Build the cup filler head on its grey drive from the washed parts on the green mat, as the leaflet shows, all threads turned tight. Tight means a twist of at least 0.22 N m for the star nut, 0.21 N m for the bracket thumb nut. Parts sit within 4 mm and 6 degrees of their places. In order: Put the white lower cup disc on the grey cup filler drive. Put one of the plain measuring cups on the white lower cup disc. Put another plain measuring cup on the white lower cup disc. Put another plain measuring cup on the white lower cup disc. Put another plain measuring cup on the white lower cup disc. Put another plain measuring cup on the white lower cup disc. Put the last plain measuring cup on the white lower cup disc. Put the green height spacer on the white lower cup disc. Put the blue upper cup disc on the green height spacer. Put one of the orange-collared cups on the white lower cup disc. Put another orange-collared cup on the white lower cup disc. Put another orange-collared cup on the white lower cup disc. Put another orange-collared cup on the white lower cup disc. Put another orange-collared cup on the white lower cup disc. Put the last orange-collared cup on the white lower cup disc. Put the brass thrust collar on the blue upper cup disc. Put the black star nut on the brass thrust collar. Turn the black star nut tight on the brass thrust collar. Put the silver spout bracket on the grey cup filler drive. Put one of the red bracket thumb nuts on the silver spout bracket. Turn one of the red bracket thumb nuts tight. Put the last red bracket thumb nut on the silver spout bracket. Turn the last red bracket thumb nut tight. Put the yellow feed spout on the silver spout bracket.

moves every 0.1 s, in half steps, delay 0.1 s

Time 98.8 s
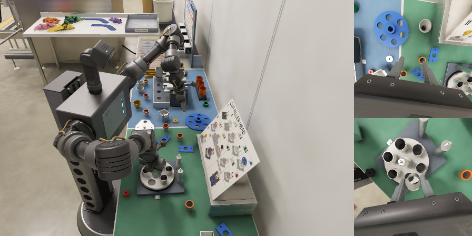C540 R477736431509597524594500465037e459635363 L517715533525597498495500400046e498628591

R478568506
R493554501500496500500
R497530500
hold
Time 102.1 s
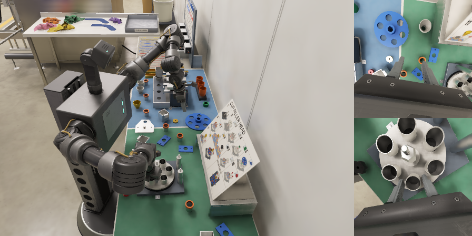C540 R475752432508597525595500470046e467650363 L517715533525597498495500400046e498628591

R500452494 L524518543501494504518
R501430470 L539530572501490507500
R501420446 L549540590499486508500
R501420419e393448432 L555544600499486508500e477562571
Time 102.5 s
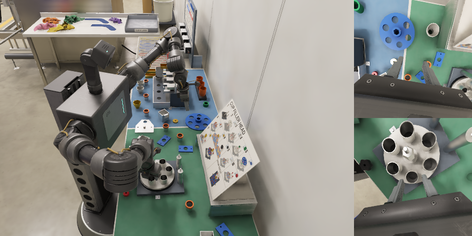C540 R475739426508597525595500470046e456640357 L524721545521598500501500400064e496637602

R500430405500500500500e384464431 L555542600499486508500
R501436398e383478435 L557540599501486507500
R503436400e392500440 L555542600501484507500
R503436400e402512448 L558544603499484508500
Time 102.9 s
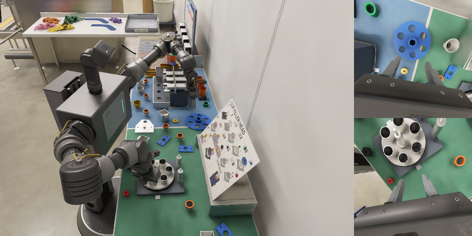C540 R475727409508596525595500470046e439636346 L534728563515599501509500400064e492646611

R502442408 L558544600499486508500
R503454424 L558544600499486508500
R501468446 L558544600499486508500
R502484472 L559544602499484508500
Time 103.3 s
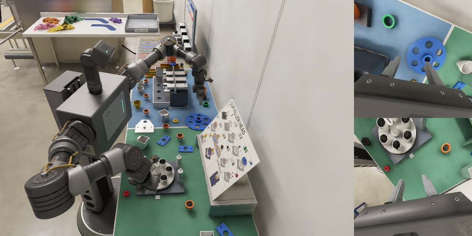C540 R475715391508596525595500470046e419638337 L547738586507600501521499402064e491655615

L560544599500484506500
R502500499 L559548595500486506500
L552550587500488506500
L539548564500492506500e539536466
